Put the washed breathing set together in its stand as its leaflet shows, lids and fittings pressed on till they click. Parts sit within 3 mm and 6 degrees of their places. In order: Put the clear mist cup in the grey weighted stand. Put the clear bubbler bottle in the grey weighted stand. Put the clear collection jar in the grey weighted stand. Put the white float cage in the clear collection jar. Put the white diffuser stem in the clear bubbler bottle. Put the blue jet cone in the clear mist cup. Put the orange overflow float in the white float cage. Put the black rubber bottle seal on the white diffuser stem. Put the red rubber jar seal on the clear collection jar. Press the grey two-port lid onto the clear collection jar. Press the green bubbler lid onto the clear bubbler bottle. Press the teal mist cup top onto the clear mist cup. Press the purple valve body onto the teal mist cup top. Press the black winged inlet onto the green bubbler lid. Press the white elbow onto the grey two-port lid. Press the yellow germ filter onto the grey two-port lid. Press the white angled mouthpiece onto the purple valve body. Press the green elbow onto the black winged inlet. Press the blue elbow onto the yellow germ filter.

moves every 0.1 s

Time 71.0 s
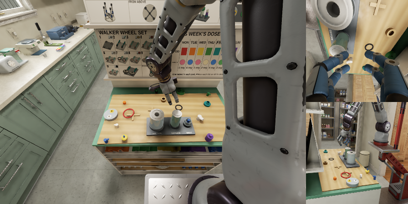C547 R522614361535594507483499598036t519474646i518526647m482526646r482474646e526485297 E500547

R447502524499504503500
R447505524500503503500
R447508523500503504500
R447511523500504504500
R448513523499504504500
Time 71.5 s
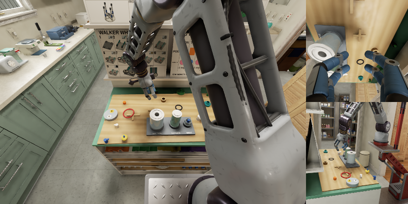C547 R496617372530595504489499599036t519474646i518526647m482526646r482474646e512496307 E500547

R448515523499503504500
R449517523500503504500
R449520522500504503500
R450522522500504503500
R451525522500503504500
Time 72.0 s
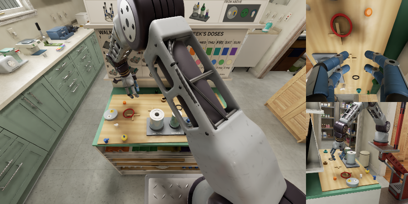C547 R465628385524597500497500600036t519474646i518526647m482526646r482474646e497515317 E500547

R453527520501503504500
R459529518
R466529515500502502500
R478526510
R489519505
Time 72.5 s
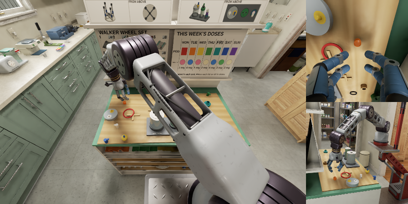C547 R447643392521598499500501600036t519474646i518526647m482526646r482474646e486539324 E500547

R496510502
hold
hold
hold
R500504500
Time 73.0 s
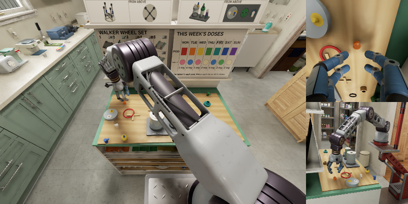C547 R447644392520598500500500600036t519474646i518526647m482526646r482474646e485542324 E500547

R500510500
R500516500
R500520500
R500519500
R500515500
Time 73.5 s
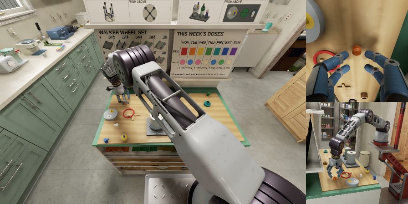C547 R447653392521598500500500600036t519474646i518526647m482526646r482474646e484547326 E500547

R500510500
R500507500
R500504500
hold
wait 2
R500500499t500503500i500496500m500497500r500503500
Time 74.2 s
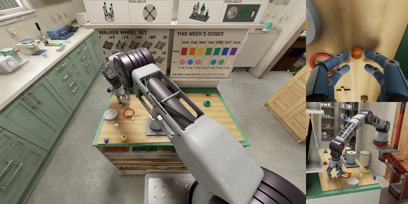C547 R447656392520598500500500600036t519474646i518526647m482526646r482474646e484549326 E500547

Rt500506500i500493500m500493500r500507500
R500500499t500509500i500490500m500490500r500510500
Rt500510500i500495500m500490500r500511500
R500500500t500504500i500494500m500495500r500505500
Rt499500500i500498499
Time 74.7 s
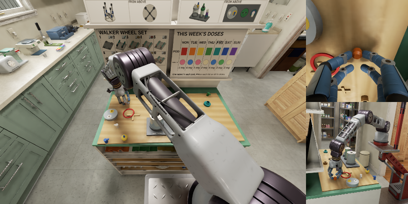C547 R447656392520598500500500600020t519483647i518519647m482515647r482485646e484549326 E500547

Rt500502499i500492497m500496498r500503498
Rt500507497i500488495m500491496r500508496
Rt500510496i500486495m500489495r500511495
Rt500510496m500492497
Rr500505499
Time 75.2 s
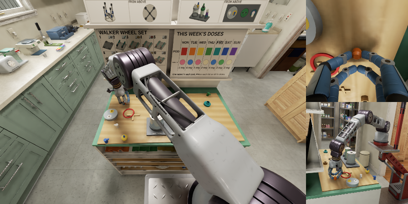C547 R447656392520598500500500600018t518482646i518517646m482507643r482493642e484549326 E500547

hold
hold
hold
R501492499
R504484496
R514475489
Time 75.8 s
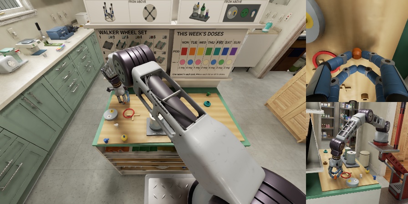C547 R447654392520598500500500600018t518483646i518517646m482507643r482494643e484545325 E500547

R524471482
R532466475
R537467471
R540467468
R540469468499500499500
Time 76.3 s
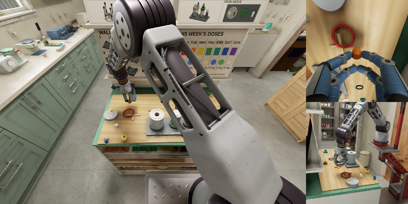C547 R465636378520598500500500600018t518483646i518517646m482507643r482494643e495517317 E500547

R540470468
R541472468
R542473467499500499500
R542475467
R543477466
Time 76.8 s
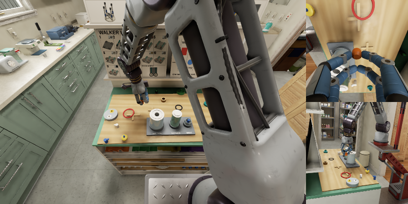C547 R487621361521598500500500600018t518483646i518517646m482507643r482494643e509494303 E500547

R543481465
R541488467498500499500
R536496471
R525505481
R514510489
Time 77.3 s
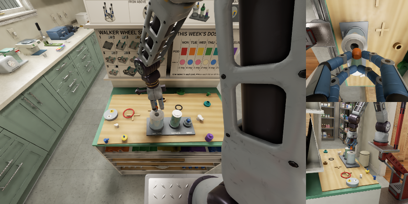C547 R506616346521598499499501600018t518483646i518517646m482507643r482494643e521483292 E500547

R505509496
R501503499
hold
hold
R499505499
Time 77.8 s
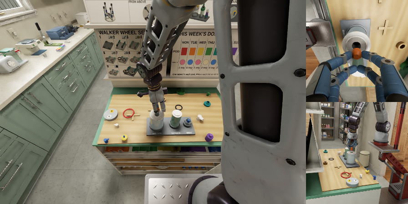C547 R508619344522598498500502600018t518483646i518517646m482507643r482494643e521484293 E500547

R498509499
R498511499501500500500
R499511499
R499510499
R500507500
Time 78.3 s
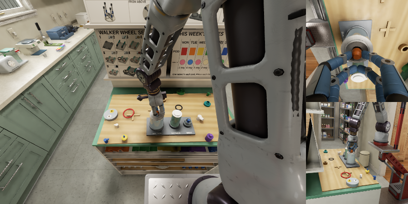C547 R507625344522598499500501600018t518483646i518517646m482507643r482494643e519486296 E500547

R500505500
R500505500
hold
hold
hold
Rt500507498i499490497r500502499
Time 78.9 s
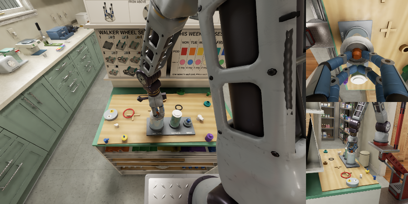C547 R507626344522598499500501600018t518483646i518517646m482507643r482494643e518487297 E500547

Rt500502499i500497499m500499500r500501500
Rt500499500i500501500m500501500r500499500
hold
Ri500501500m500501500r500499500
Rt500499500i500501500m500501500r500499500
Rt500497500i500504500m500503500r500497500
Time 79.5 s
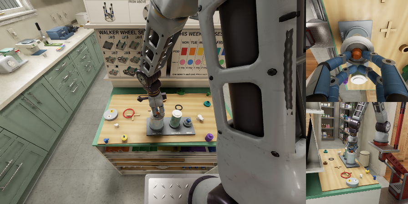C547 R507626344522598499500501600022t518480646i518518646m482508643r482492643e518487297 E500547

Rt500496500i500505500m500504500r500496500
Ri500505500
Rt500500499i500504500
Rt500501500i500503501
Rt500502500
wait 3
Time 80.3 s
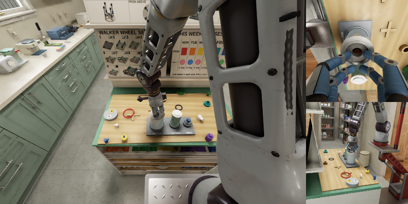C547 R507626344522598499500501600028t518479646i518523646m482512643r482488643e518487297 E500547

Rt500502500i500498500m500506503r500494503
Rt500503500i500496500
Ri500496500
Ri500497499m500498500r500501500
Rt500504499i500493498m500492498r500507498
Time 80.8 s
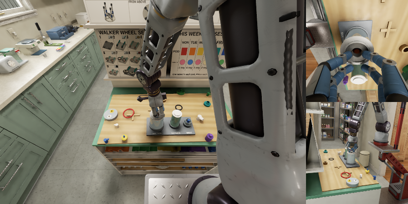C547 R507626344522598499500501600021t518482646i518519646m482516646r482484646e518487297 E500547

Rt500508497i500488496m500487495r500512495
Rt500499501i500500501m500503501r500497501
hold
Rt500495502
hold
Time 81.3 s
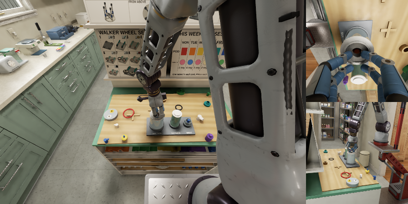C547 R507626344522598499500501600019t518482647i518517646m482517646r482483646e518487297 E500547

hold
R505495505t500497500i500505501m500504500r500496500
R511490511500501501500t500494500i500510501m500507500r500493500
R521488521500503502500t500491500i500511500m500510500r500490500
R530491531500504504500t500489500i500511500m500511500r500489500
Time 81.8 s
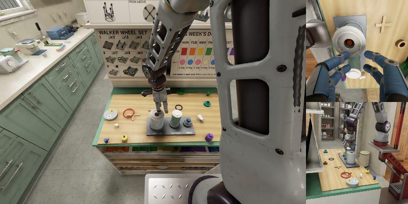C547 R514622350520598499502501600036t518475647i518526647m482525647r482475647e522486297 E500547

R538496539501506505500t500489500i500510500m500512500r500488500
R542502542501507506500t500489500i500511500m500512500r500488500
R543509542501508506500t500492500m500509500r500491500
R542516541501508506500
R539525539502508506500
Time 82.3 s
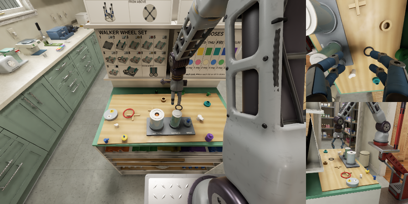C547 R536626372508600498516501599061t518461647i518538647m482538647r482462647e537492310 E500547

R536533535502508506500
R527540526502507505500
R518542517502505504500
R509535509502503502500
R504524504501502501500
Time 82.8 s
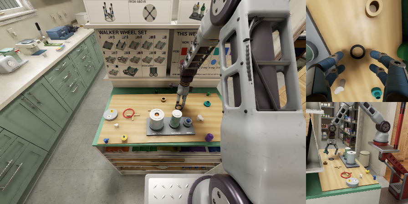C547 R546646383500600500525500597061t518461647i518539647m482539647r482461647e546507326 E500547

R500512501
hold
hold
hold
R500504500
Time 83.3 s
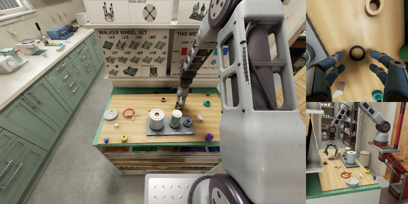C547 R546648383500600500526500597061t518461647i518539647m482539647r482461647e546509328 E500547

R500510500
R500516500
R500520501
R500518501
R500514500
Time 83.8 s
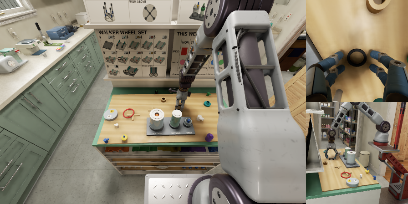C547 R546656384500600500526500597061t518461647i518539647m482539647r482461647e546514332 E500547

R499510499
R499508500
R500504500
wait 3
R500501500
hold
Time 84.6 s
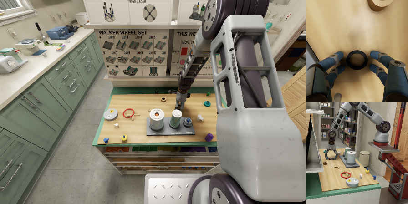C547 R546659383500600500526500597061t518461647i518539647m482539647r482461647e546517333 E500547

R500502500
R500500500
Ri500501500
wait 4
Rt500503500i500498500m500498500r500502500
Rt500505500i500495500m500495500r500505500
Rt500505500
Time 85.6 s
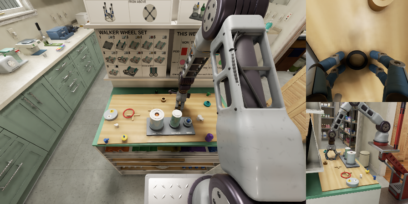C547 R546659383500600500526500597056t518465647i518537647m482536647r482464647e546517333 E500547

Rt500505500i500495500m500495500r500505500
Rt500505500i500495500m500495500r500505500
Rt500505500i500495500m500495500r500505500
Rt500505500i500495500m500495500r500505500
Rt500505500i500495500m500495500r500505500
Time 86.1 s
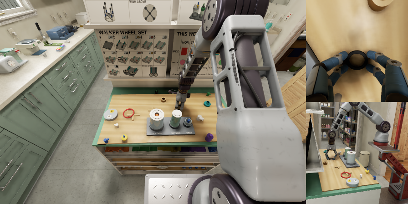C547 R546659383500600500526500597042t518472647i518530647m482529647r482471647e546517333 E500547

Rt500505500i500495500m500495500r500505500
Rt500505500i500495500m500495500r500505500
Rt500501500i500495500m500500499r500501500
R500501500i500495500
Rt500504499i500496499m500494499r500506499
Rt500508498i500492498m500489498r500511497
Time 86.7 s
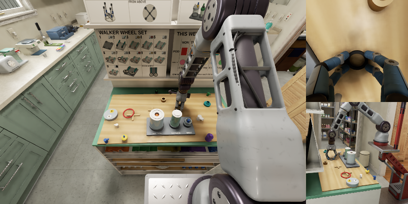C547 R546659384500600500526500597034t518475647i518525647m482527646r482473647e546517333 E500547

hold
Ri500492498
R500502499t500506498i500492498m500491498r500510498
Rt500506498i500491497m500490497r500511497
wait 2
R500493500
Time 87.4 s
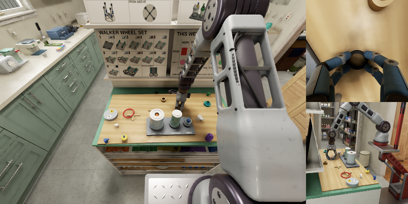C547 R546659383500600500526500597028t519480646i518524646m482525646r482475646e546517333 E500547

R500483499
R499468497
R497457493
R493450484
R490450473
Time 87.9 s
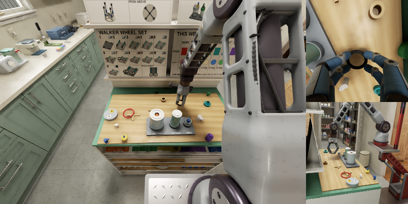C547 R544639378500600500526500597028t519480646i518523646m482524646r482475646e545503323 E500547

R487453464500500500500
R486458460
R484462456
R483468453
R482480453
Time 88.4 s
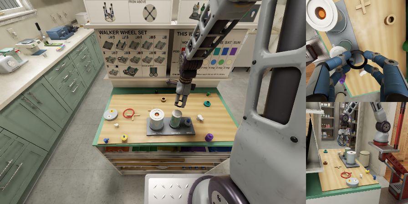C547 R536618355500600501526499597028t519480646i518523646m482525646r482475646e542483298 E500547

R484493457
R489506471
R495513485
R499511495
hold
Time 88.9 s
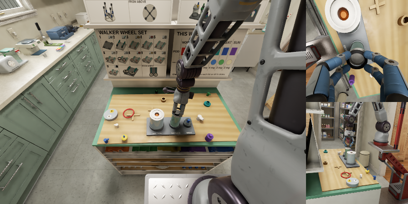C547 R532621344500600500526500597028t519480646i518523646m482525646r482475646e539480292 E500547

hold
hold
R500504501499500501500
R501507502
R501508502
R501506501500500501500
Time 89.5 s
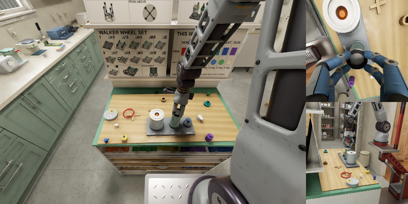C547 R532623345499600499526501597028t519480646i518523646m482525646r482475646e539481294 E500547

R500505501
R500505500
hold
hold
R500500500
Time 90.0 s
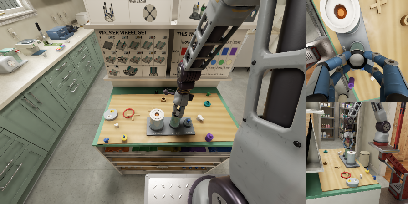C547 R532625345498600499526501597028t519480646i518523646m482524646r482475646e540482296 E500547

hold
Rm500491498r500510497
Rt499499500i500497499m500496499r500505499
Rt499490501i500507500m500506500r500495500
Rt499484501i500513501m500512501r500488500
Rt500485501i500514501m500514501r500487500
Rm500509500r500491500
Rm500504500
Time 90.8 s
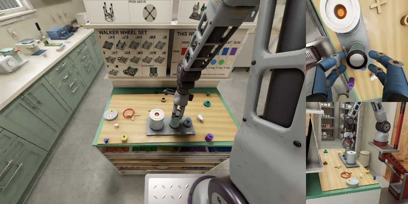C547 R532625345498600499526501597057t518463647i518536647m482537647r482464646e540482296 E500547

hold
hold
hold
R496493501t500497500i500503500m500503500r500497500
R490485503t500493500i500507500m500506500r500493500
R476481508t500490500i500510500m500510500r500490500
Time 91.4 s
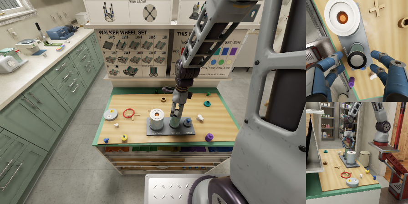C547 R529621346498600500526501597068t518458647i518541647m482541647r482459647e539481294 E500547

R462482513t500489500i500511500m500511500r500489500
R449487516t500489500i500511500m500512500r500488500
R443494517500500499500r500492500
R441501518
R441506518
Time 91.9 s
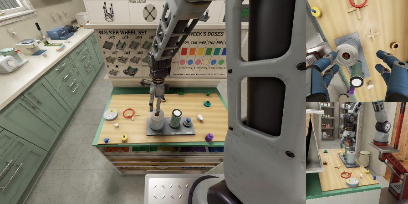C547 R501617354500600499526501597092t518445647i518554647m482554647r482446647e526483295 E500547

R441511518
R442514518
R444518518
R445523517501500500500
R448530516
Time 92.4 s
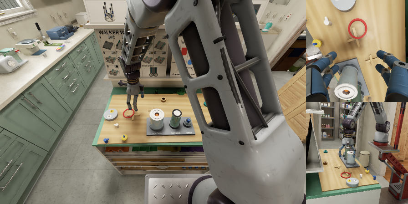C547 R470627363500600500526500597093t518445647i518554647m482555647r482446647e508497305 E500547

R452536514
R462541512
R473542508
R485535505
R494524502
